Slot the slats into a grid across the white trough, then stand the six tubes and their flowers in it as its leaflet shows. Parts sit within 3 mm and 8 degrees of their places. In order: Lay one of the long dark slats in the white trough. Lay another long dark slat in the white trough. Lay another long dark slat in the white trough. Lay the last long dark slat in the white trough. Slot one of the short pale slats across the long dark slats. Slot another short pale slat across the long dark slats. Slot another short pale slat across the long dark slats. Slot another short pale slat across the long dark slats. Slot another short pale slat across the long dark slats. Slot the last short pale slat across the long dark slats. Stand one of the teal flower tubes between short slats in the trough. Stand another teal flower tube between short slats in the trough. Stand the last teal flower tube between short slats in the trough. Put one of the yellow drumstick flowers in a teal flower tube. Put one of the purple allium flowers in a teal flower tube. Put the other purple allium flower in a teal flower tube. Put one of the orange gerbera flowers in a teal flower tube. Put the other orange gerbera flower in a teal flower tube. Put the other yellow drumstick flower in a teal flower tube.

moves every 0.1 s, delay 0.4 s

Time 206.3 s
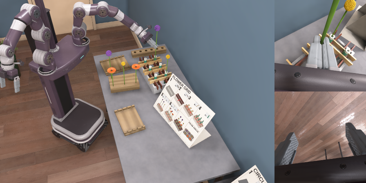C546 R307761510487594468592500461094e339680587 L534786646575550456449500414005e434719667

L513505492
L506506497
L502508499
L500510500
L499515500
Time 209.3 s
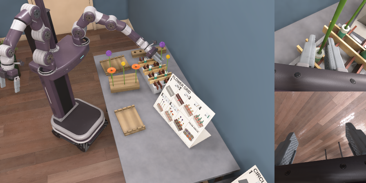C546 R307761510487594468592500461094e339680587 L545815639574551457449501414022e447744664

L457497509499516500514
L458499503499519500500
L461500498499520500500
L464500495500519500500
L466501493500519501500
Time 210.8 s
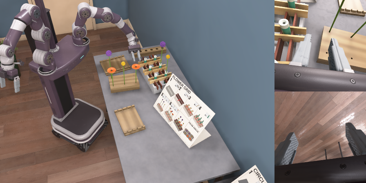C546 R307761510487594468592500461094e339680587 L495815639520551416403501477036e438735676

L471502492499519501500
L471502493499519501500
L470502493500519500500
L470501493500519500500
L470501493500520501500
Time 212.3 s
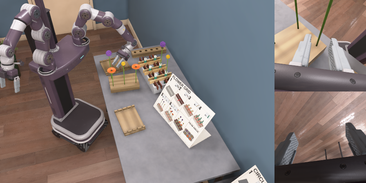C546 R307761510487594468592500461094e339680587 L452819628443550435425500566036e441738665

hold
L499500500
hold
L500500500
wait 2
L494501494500501500486
L488503488e494500493
L486504485e492499492
L486504485e494500492
L487504487e494500492
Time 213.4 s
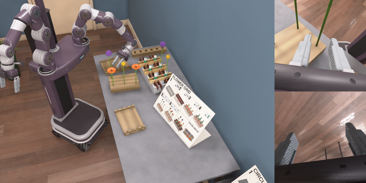C546 R307761510487594468592500461094e339680587 L452819628443550435424500566036e441738665

L489503489
L493502492
L497501497
L499500499
hold
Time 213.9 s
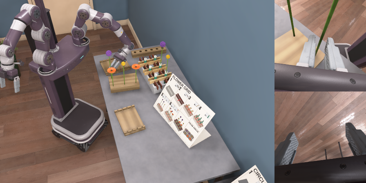C546 R307761510487594468592500461094e339681587 L445822620443550435425500566022e437738660

hold
L499500500500500500485
hold
hold
L500499501500500500497
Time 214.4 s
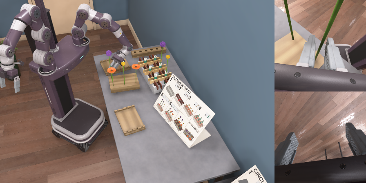C546 R307761510487594468592500461094e339681587 L443823618443550435425500566022e437738659

hold
hold
L499499501501500500508
L499498501
L499497501
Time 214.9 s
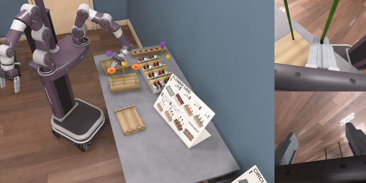C546 R307761510487594468592500461094e339681587 L443823618443550435425501566004e437738659

L499491501
L499485501
L500482500
L499481500
L499480501
L499482501
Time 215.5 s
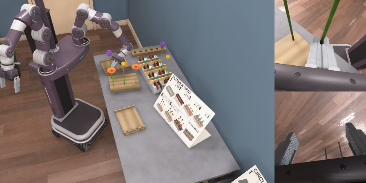C546 R307761510487594468592500461094e339681587 L443821618443550435425501566005e436736659

L499489500
L500496500
hold
hold
L505498504500496500500
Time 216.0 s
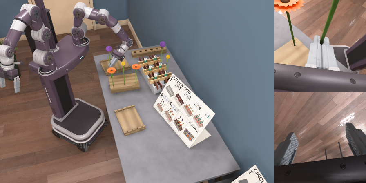C546 R307761510487594468592500461094e339681587 L443811618443551435425500566005e433729660

L511495508500491500500
L516493511499487500500
L519491513499484500500
L520491514500482500500
L521491514500482500500
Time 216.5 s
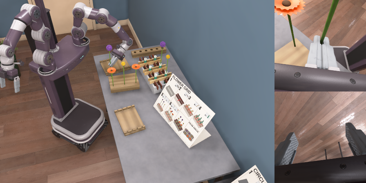C546 R307761510487594468592500461094e339681587 L444810619444550434423500564005e432728660

L521491514500483500500
L521491514500483500500
L521492514500482500500
L521492514500482500500
L521491514500482500500
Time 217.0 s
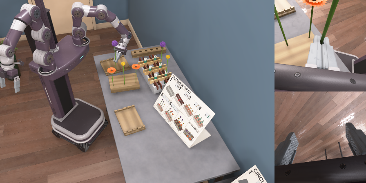C546 R307761510487594468592500461094e339681587 L455805626467549420408500538005e430725668

L521491515500482500500
L521492515500482500500
L522492515500482500500
L522491515500482499500
L522491516500482499500
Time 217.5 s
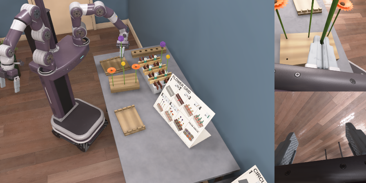C546 R307761510487594468592500461094e339681587 L468800635499549413400500501005e424720674

L522491516501483500500
L523492516500482500500
Re500500499 L524492517500482500500e496492501
L524492517500482500500e498490500
Re500498499 L525492517501482500500e499490500
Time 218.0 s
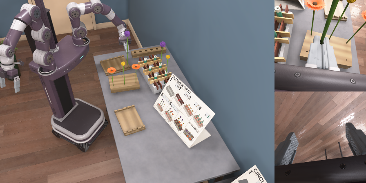C546 R307761510487594468592500461094e339681587 L479796643526548416404501471005e420718676

Re500501500 L525492518501482499500e499491499
Re500503501 L526492518500482499500e501492499
L528492518500482500500e501495498
L530493518501482500500e501498497
L532493519501482499500e504499496
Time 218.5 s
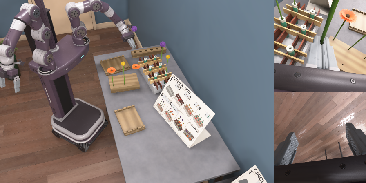C546 R307761510487594468592500461094e339680587 L492791653552548430419500441005e419713676

L534493518500482499500
L535495517500482500500
L531497514501485500500
L524498510501490499500
L513498505501495499500
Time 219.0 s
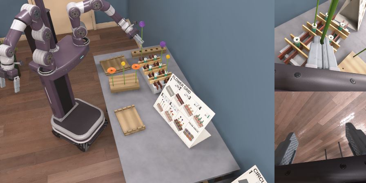C546 R307761510487594468592500461094e339681587 L508787663573548451444500417005e420711676

L504498501
hold
L499499499500500500500
L502500499
L512501495
